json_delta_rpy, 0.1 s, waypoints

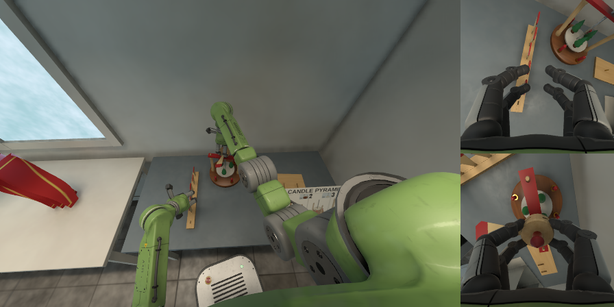R 625 -162 231, 0 -2 -100, 81 -59 1, 34, tips 19 -26 145, 18 25 145, -18 25 146, -18 -24 145. L 449 76 177, 57 -29 -77, -11 -96 27, 24, tips 18 20 146, 18 -20 146, -18 -20 147, -18 20 147. Base. Camera 106 -24 866, 60 -20 -78, -31 -95 0

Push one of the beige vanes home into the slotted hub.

{"right": {"position": {"x": 0.1, "y": -0.4, "z": 0.0}, "rotation": {"roll": 0.0, "pitch": 0.0, "yaw": 6.9}, "grip": 0.16, "thumb": {"thumb_x": -1.5, "thumb_y": 24.4, "thumb_z": -9.0}, "index": {"index_x": 3.0, "index_y": -34.0, "index_z": -16.0}, "middle": {"middle_x": 3.0, "middle_y": -35.0, "middle_z": -15.0}, "ring": {"ring_x": 3.0, "ring_y": 35.0, "ring_z": -17.0}}, "left": {"position": {"x": -13.9, "y": 14.1, "z": -20.0}, "rotation": {"roll": 8.9, "pitch": -0.6, "yaw": -5.0}, "thumb": {"thumb_x": 0.0, "thumb_y": -0.6, "thumb_z": 0.0}, "index": {"index_x": 0.0, "index_y": -0.1, "index_z": -0.1}, "middle": {"middle_x": 0.0, "middle_y": 0.4, "middle_z": 0.0}, "ring": {"ring_x": 0.0, "ring_y": 0.6, "ring_z": -0.1}}, "base": {"forward": 0.0, "left": -0.2, "turn_left": 0.0}}
